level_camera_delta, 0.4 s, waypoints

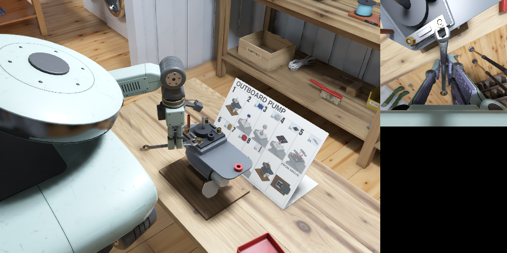R -44 753 854, 0 100 0, 17 0 -98, 14. Base. Camera 1008, 0 63 78, 100 0 0

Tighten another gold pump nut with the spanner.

R501485501500500500486 B500500500
